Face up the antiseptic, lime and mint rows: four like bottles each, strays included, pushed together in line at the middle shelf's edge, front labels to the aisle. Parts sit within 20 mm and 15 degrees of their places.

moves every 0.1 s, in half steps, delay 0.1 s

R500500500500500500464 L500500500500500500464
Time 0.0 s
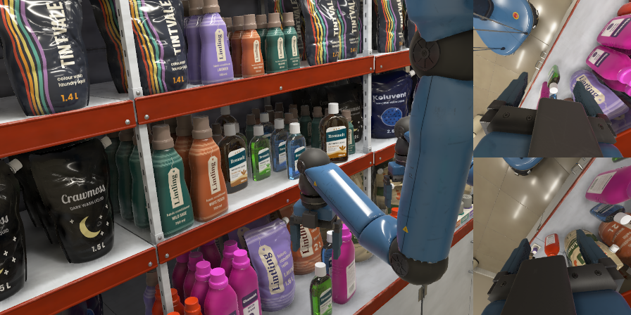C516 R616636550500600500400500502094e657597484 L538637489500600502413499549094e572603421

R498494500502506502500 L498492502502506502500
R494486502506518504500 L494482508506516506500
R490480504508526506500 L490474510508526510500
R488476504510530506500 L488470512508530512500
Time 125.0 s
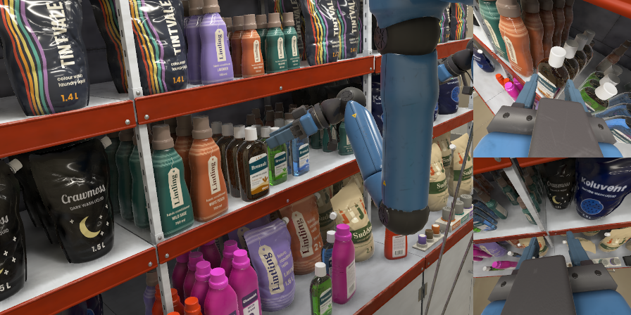C516 R644562606445560557572500570057e680593528 L517575532412542521523500597055e580599459

L541588471498508492500
L543590473498508492500
L543590473498508492500
L543590473496510492500
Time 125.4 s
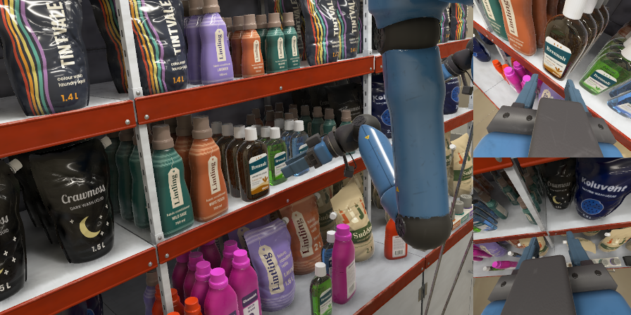C516 R644562606445560557572500570057e680593528 L526595526416547526529500596055e582597439

L543588473496510492500
L543588471498508490500
L543590471498508490500
L543590473496508492500
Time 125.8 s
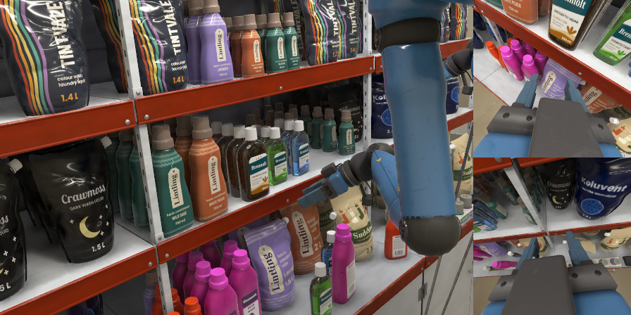C516 R644562606445560557572500570057e680593528 L536615519421553530535500594055e578591424

L543588473496508492500
L543588473496510492500
L541588473496510492500
L541588473496508490500
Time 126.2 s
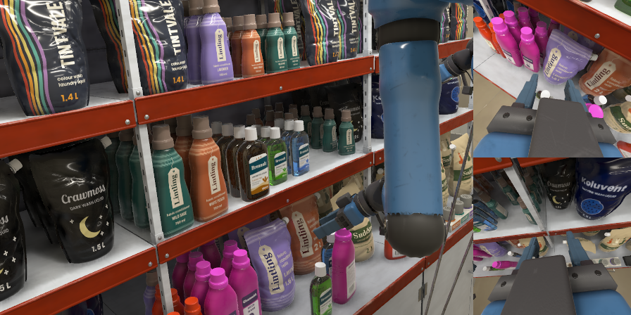C516 R644562606445560557572500570057e680593528 L545635513426558534542500591055e569588418

L541586473496508490500
L539578475496508492500
L529558481496506496500
L518536489496502496500
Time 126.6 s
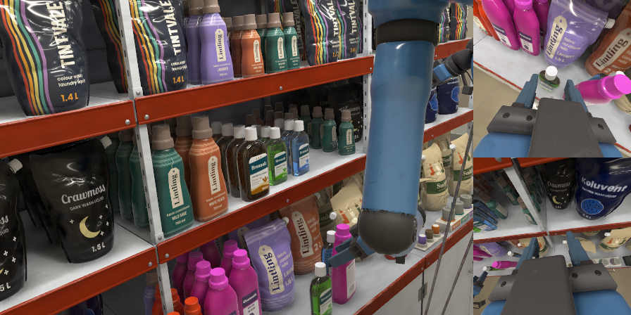C516 R643562606445560557572500570057e680593528 L554653508431563537547500588055e558587421

L510518494
L506506498
L502502498
hold
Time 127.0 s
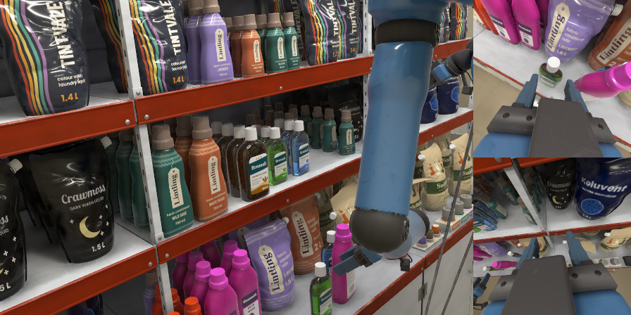C516 R644562606445560557572500570057e680593528 L556657507432564536547500588055e555588424

L500500500500502500500
hold
hold
L492508504
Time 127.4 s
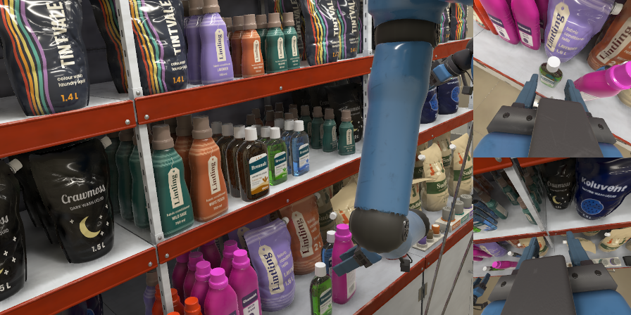C516 R643562606445560557572500570057e680593528 L556657506433564537548500588055e555588424

L484518510
L472524515
L463524519
L459518519500500498500
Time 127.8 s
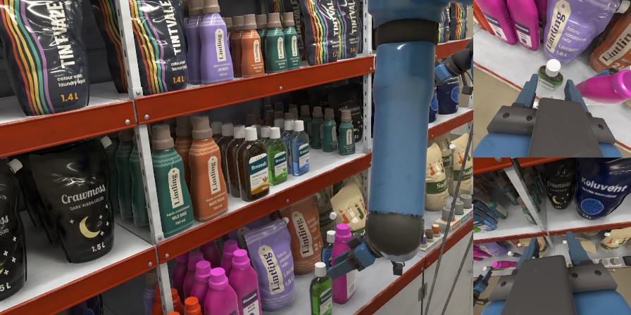C516 R643562606445560557572500570057e680593528 L551662509432564537548500588055e562589422

L463508519502502498465
L472502515
L480500511500500500500
L490498506
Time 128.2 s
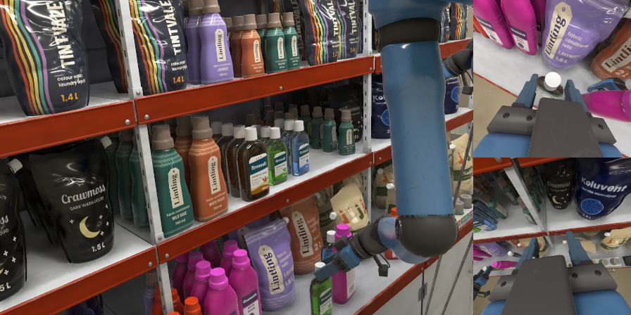C516 R644562606445560557572500570057e680593528 L544664513433564537548499587055e574590420

hold
hold
L500500500500500500490
L500500500500500500490
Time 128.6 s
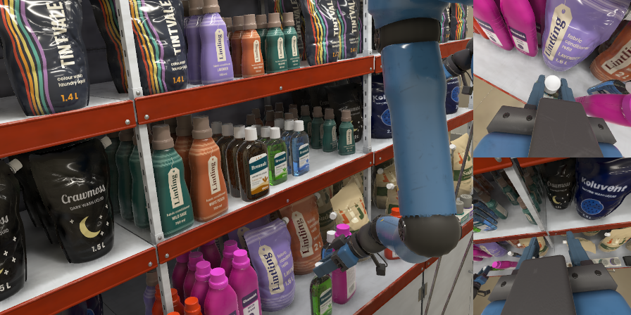C516 R643562606445560557572500570057e680593528 L543663513433565537548500588030e576590420

L500500500500500500490
L500494500
L500490500
L500486500
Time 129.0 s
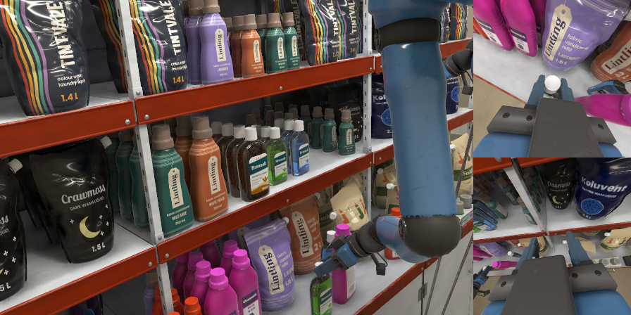C516 R644562606445560557572500570057e680593528 L543663513433565537548500588030e576590420

L500484500
L500488500
hold
L500496500
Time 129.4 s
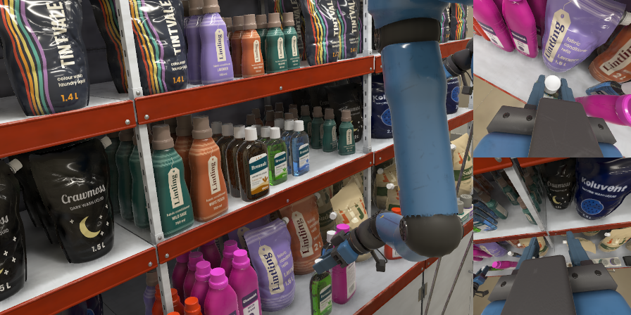C516 R643562606445560557572500570057e680593528 L543661513433565537548500588030e576589419

hold
hold
hold
hold
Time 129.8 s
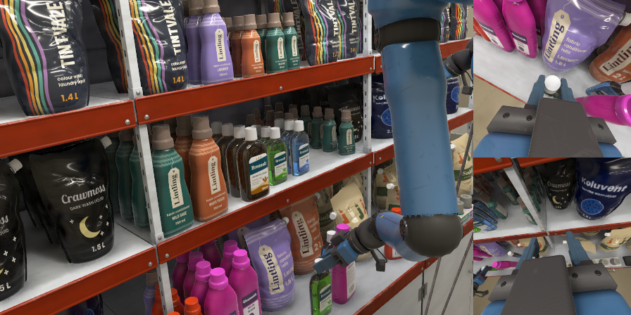C516 R643562606445560557572500570057e680593528 L543660513433565537548500588030e576589419

L502482504500500502500
L504462508
L506438516500502502500
L505418524
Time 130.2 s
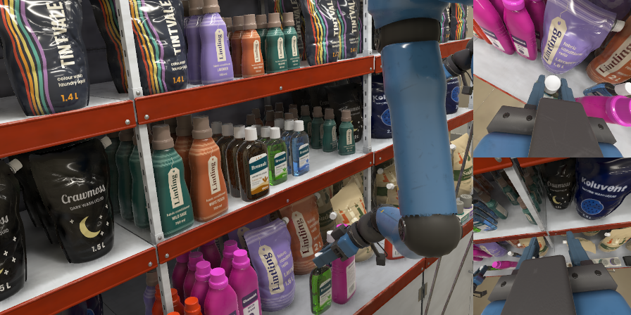C516 R643562606445560557572500570057e680593528 L543655515433564537549500587030e576589419

L503408526
L501404526
L499402530
L499402534
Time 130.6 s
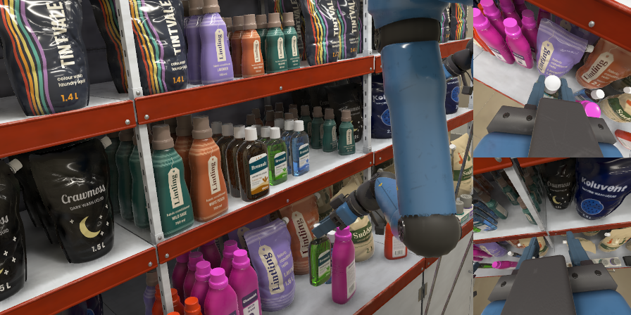C516 R643562606445560557572500570057e680593528 L544634521433564537549500587030e575589419

L499404538
L499406542
L499406544500502500500
L497408544
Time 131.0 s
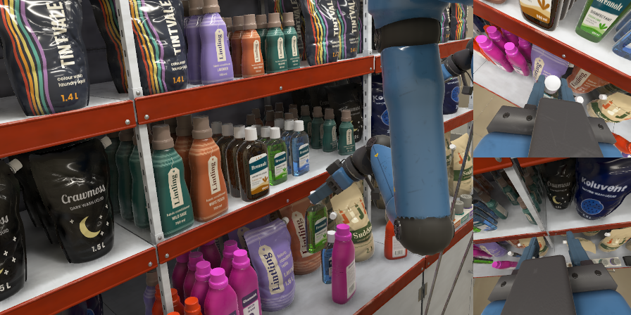C516 R643562606445560557572500570057e680593528 L544613529433564538550500587030e577593428

L497410546502500502500
L498410550
L500408550
L499408546500502500500
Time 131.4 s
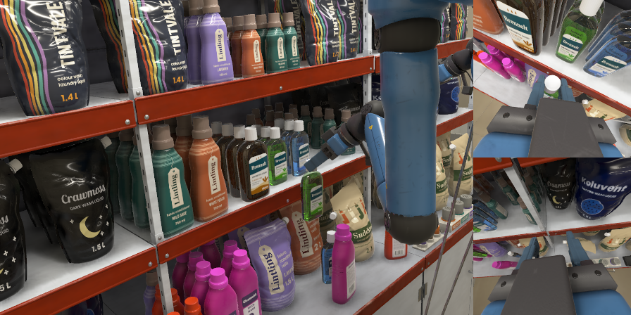C516 R643562606445560557572500570057e680593528 L543593540433564538550500587030e579598447

L491412540500504500500
L479420531502504502500
L467438525
L455460523500498500500
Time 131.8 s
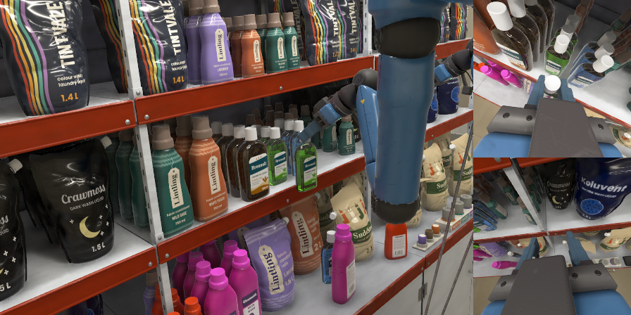C516 R644562606445560557572500570057e680593528 L540575548434564540552500585030e580599471

L447482524500492500500
L445498526502488502500
L459506521502490502500
L478512511500492500500
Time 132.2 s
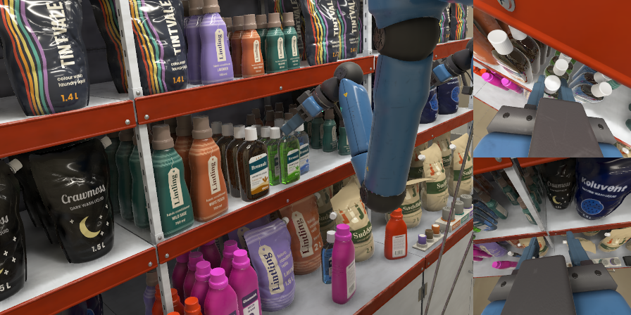C516 R643562606445560557572500570057e680593528 L529572554432564536547500588030e577597483

L494516504
L500518500500498500526
L502512498
hold
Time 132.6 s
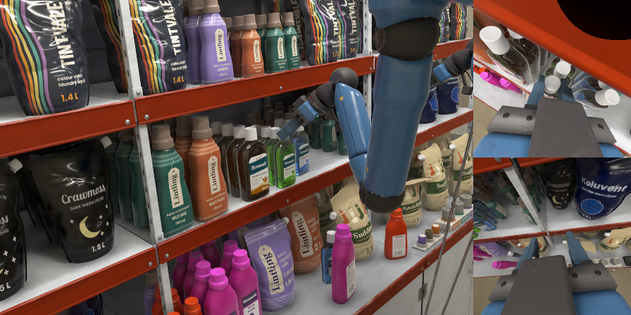C516 R644562606445560557572500570057e680593528 L527576555431564534544500590030e576597482

hold
hold
hold
hold
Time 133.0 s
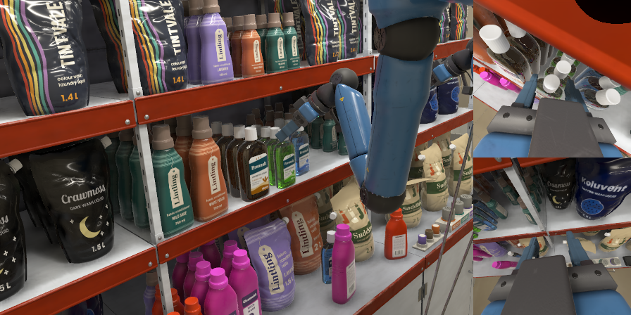C516 R643562606445560557572500570057e680593528 L527576555431564534544500590056e576597482

hold
R490512492500498500489 L514498492
R479530483500496500500 L528498487
R465550473500492500500 L539498479
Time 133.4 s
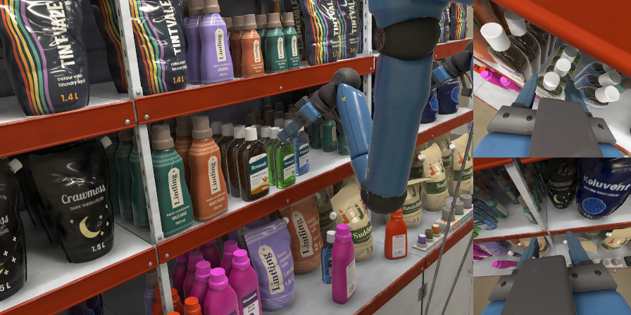C516 R642564605444560557571500570057e679593526 L529576554431564534544500590056e577597481

R453564463500488500500 L541500475502502500500
R445574456498488500500 L527514471500506496500
R441578456498488500500 L505532466496510492500
R441578456500486498500 L483552459492516490500
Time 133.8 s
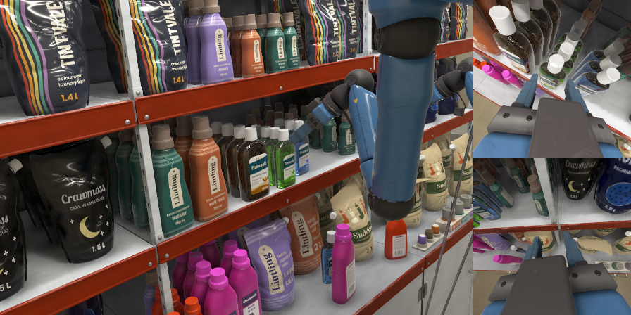C516 R631579597440561551565500576046e679597512 L536578548433565536547500588056e579598475

R441578456500486498500 L467568455490520486500
R441580456500488500500 L454566451490524484500
R443578456500488500500 L444556450490528486500
R445578456498486500500 L440536450492530490500
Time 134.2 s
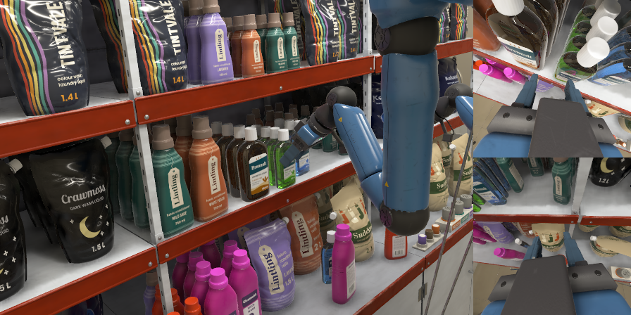C516 R618597587436562545557500582046e681599497 L527592538448575541561500579056e580599459

R445578458498488500500 L438514450494532494500
R443580458500488500500 L437492454496534498500
R441580458500486500500 L439476456500532502500
R441578458498486498500 L445464460506530504500
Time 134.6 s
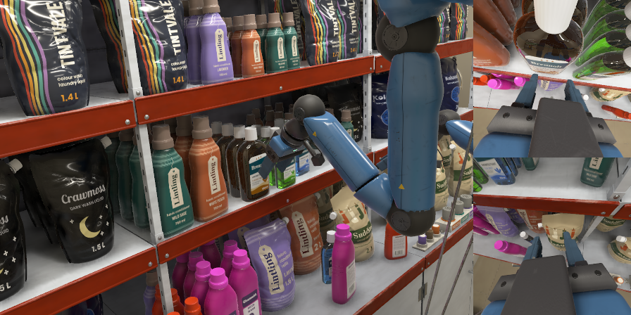C516 R605615578432562538549500587046e685599489 L514594528462578550579500561056e583599458

R441578456498488498500 L453454465512530508500
R443578456500488500500 L465450469518528511500
R445578456500486500500 L477448471522524511500
R443578458500486500500 L487448474524522511500
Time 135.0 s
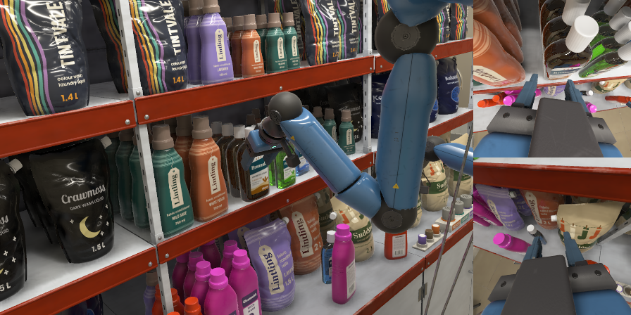C516 R592633568429563531540500592046e686599489 L504583520470570566591499542056e575599462

R443578460498488500500 L493448478526518511500
R445576460498488500500 L499444478528514511500
R447568462500488500500 L503442478526512509500
R461550471500492498500 L507452480520508507500
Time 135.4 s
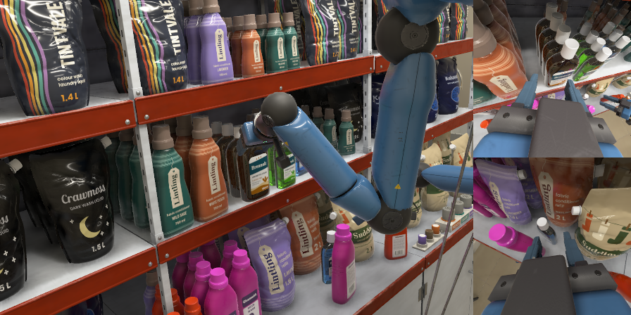C516 R580651559427564524531500595046e683599493 L503571514475552581596500529056e572599462

R475530483498494500500 L506466486514504504500
R486516492 L504482494
R494506498500498500500 L502494500502500500500
hold
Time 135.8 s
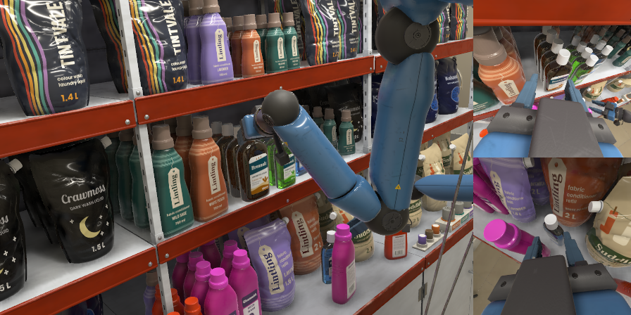C516 R575657555426564521527500596046e680599496 L504565512476545586596500527056e570599461

hold
hold
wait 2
R494510502500504500500
R486520506500506500500
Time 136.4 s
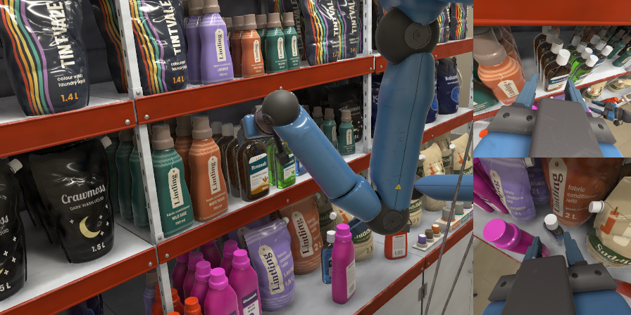C516 R575657555426564521527500596046e679599496 L504565512476545586596500527056e571599461

R474524509500506500500
R464524513500506500500
R460516513
R462508513500502500500
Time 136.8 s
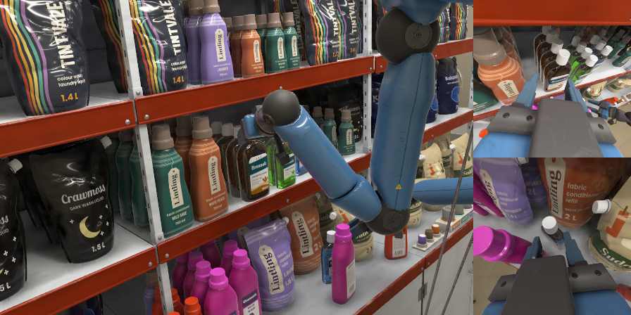C516 R569662557427564524531500595046e674599500 L504565512476545586596500527056e571599461

R470502509
R480500505
R490498504
hold
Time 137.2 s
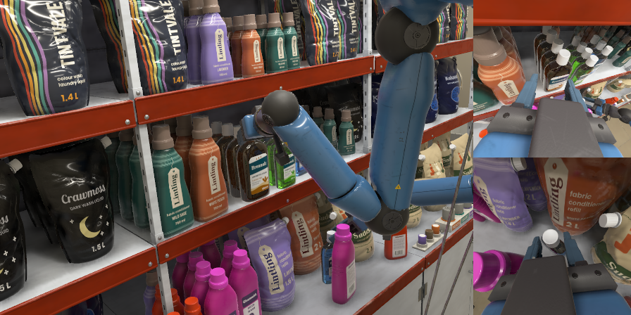C516 R562664560427564525532500595046e667598504 L504565512476545586596500527056e571599461

hold
R500500500500500500470
hold
hold
hold
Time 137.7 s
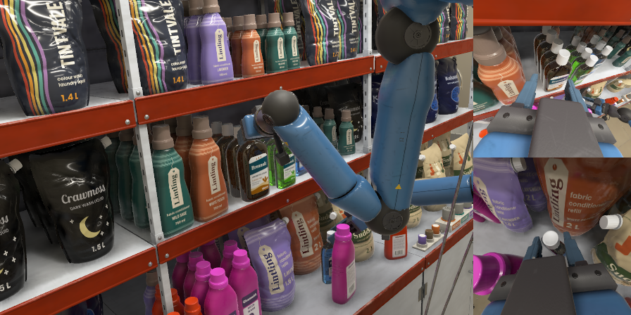C516 R562664560427564525532500595043e667597504 L504565512476545586596500527056e571599461

hold
hold
R502498500
R502494500
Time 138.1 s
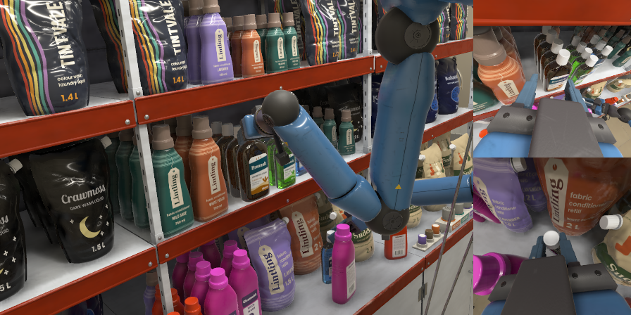C516 R562664560427564525532500595031e667597504 L504565512476545586596500527056e571599461

R500488500
R500484502
R500484500
R500488498
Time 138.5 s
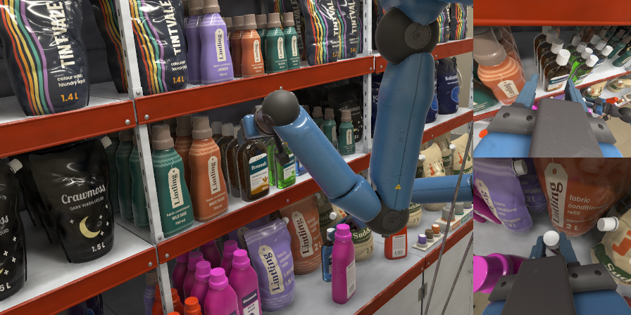C516 R562661560428564525532500595031e667598504 L504565512476545586596500527056e571599461

hold
hold
hold
hold
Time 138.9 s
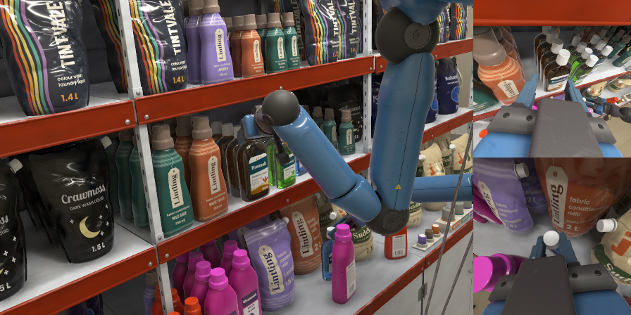C516 R562660560427564525532500595031e668598503 L504565512476545586596500527056e571599461

R502480500
R502458498500498500500
R500434496500496500500 L502498498
R500414496500494502500
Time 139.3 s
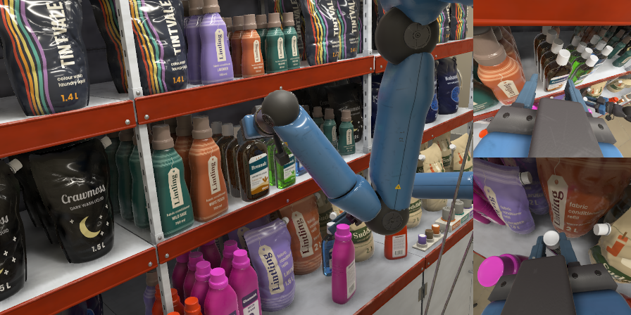C516 R562655559428565524531500595031e669598502 L504565512476545586596500527056e571599461

R502400496500492502500
R502396496500492500500
R500394496500492500500
R500394496500492502500
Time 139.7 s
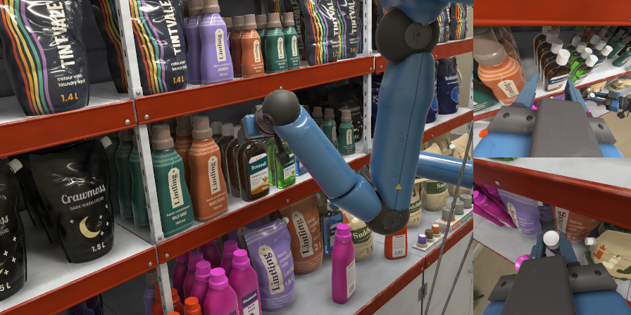C516 R562633559426565520526500597031e671598501 L504565512476545586596500527056e571599461

R498392498500492502500
R496392502500494502500
R494394502500494500500
R494394502502492500500
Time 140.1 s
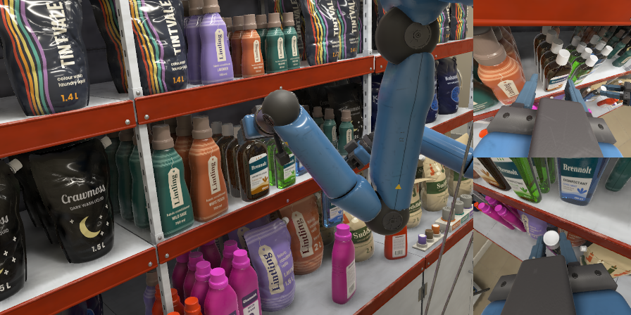C516 R562609558425565516521500598031e668598504 L504565512476545586596500527056e571599461

R492394504502492502500
R490394506500494502500
R488396508500494500500
R484402512500494500500
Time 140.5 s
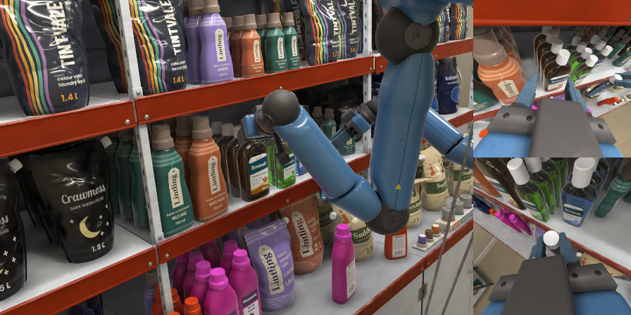C516 R561586559425564512516500599031e659595511 L504565512476545586596500527056e571599461

R477420521500494502500
R469446531
R461474541500496500500
R457494547
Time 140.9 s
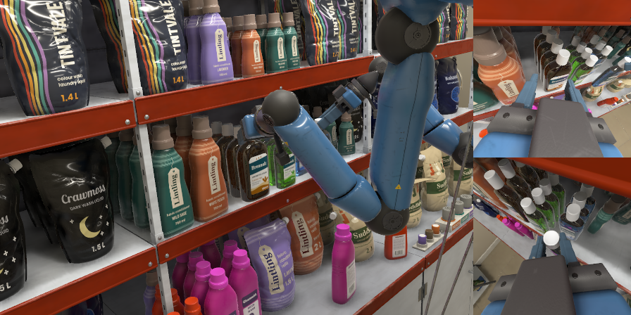C516 R555572565424564509512500599031e647588521 L504565512476545586596500527056e571599461

R465504537500498502500
R479512521
R492516510
R500518502500500500515
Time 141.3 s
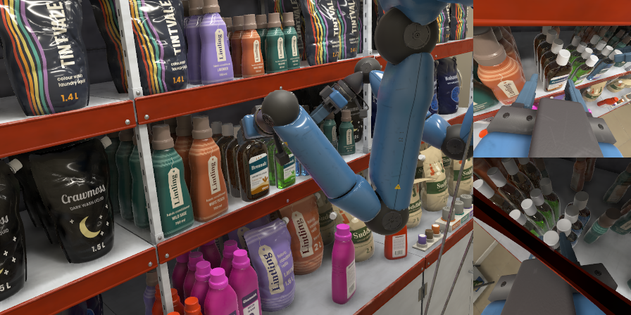C516 R548574572424564508510500599031e642583527 L504565512476545586596500527056e571599461

R502512498
hold
hold
hold
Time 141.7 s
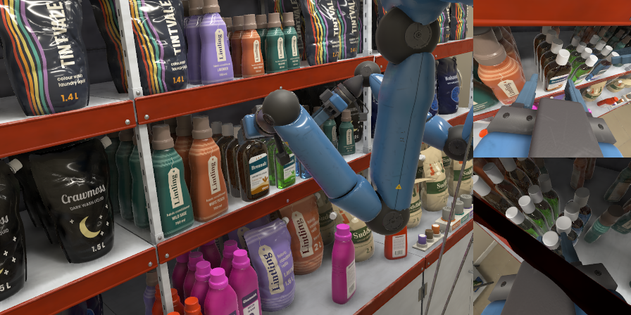C516 R548576572424564508510500599042e643584526 L504565512476545586596500527056e571599461

hold
hold
hold
R516498498502500500500
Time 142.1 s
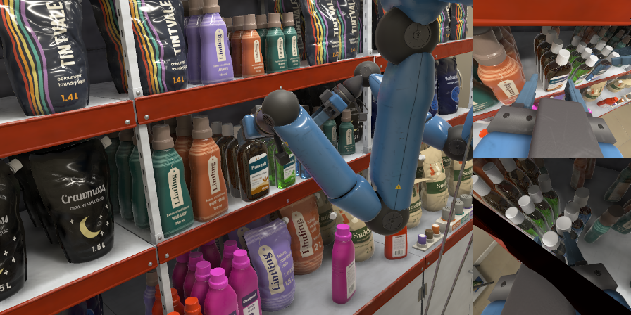C516 R548576572424564508510500599046e643584526 L504565512476545586596500527056e571599461

R534498497
R550498498
R560496500500502500500
R567490518500510502500
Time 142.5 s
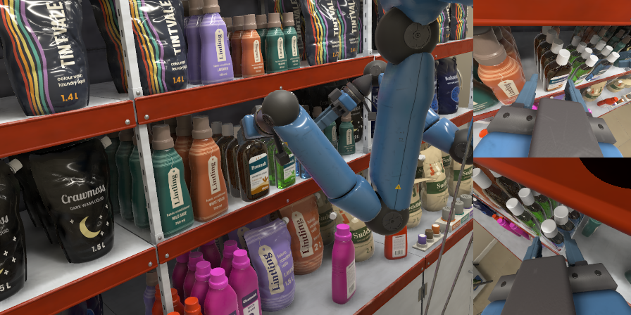C516 R556575572424564508511499599046e647586525 L504565512476545586596500527056e571599461

R573484536500516504500
R581482549500520506500
R586480555502524506500
R590480555502524506500
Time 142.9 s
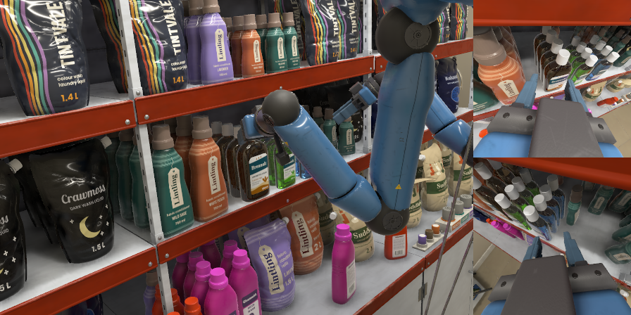C516 R573572580423561519524500597046e655590524 L504565512476545586596500527056e571599461

R592480555502524506500
R592480555502524506500
R590480555504524506500
R588480555504524506500
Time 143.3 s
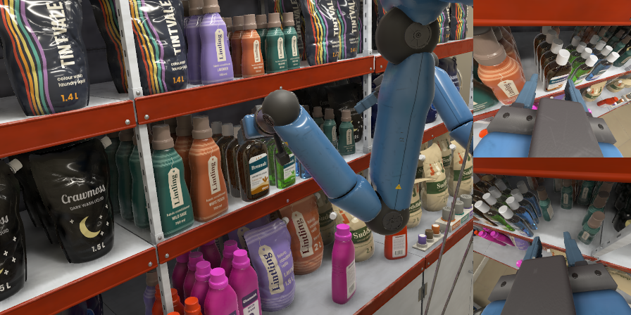C516 R594567592425557534541500591046e664592525 L504565512476545586596500527056e571599461

R588480555504524504500
R586482553504524504500
R579482548504522504500
R561486536502516504500
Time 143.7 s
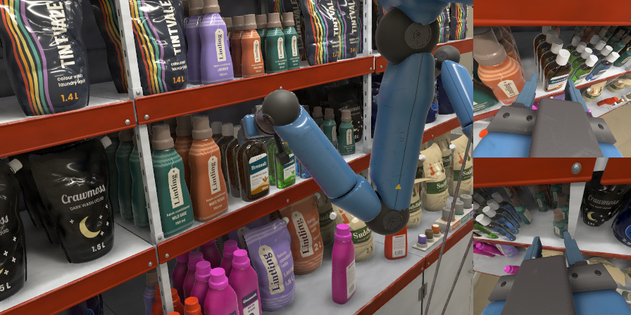C516 R614563604430553548557500582046e671593526 L504565512476545586596500527056e571599461

R539490523502512502500
R518496511
R504498502
R500500500
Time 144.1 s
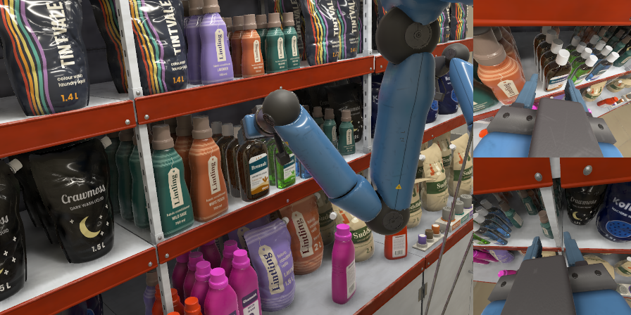C516 R621562608433551554563500578046e673593527 L504565512476545586596500527056e571599461

hold
hold
hold
hold
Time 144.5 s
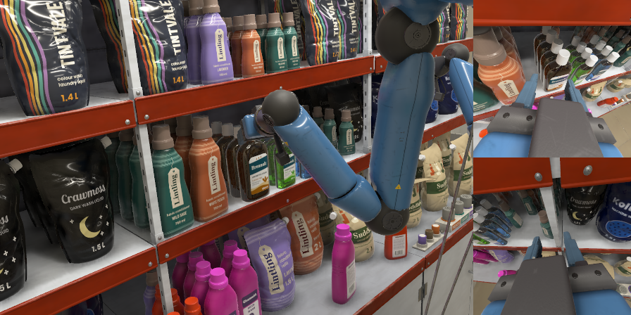C516 R621562609433551554563499578046e673593527 L504565512476545586596500527056e571599461

hold
hold
hold
hold
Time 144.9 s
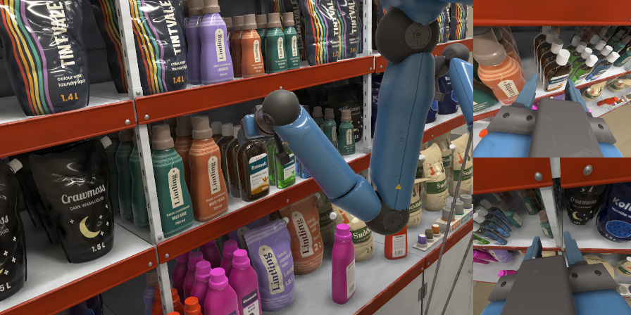C516 R621562608433552554563499578046e673593527 L504565512476545586596500527056e571599461

done
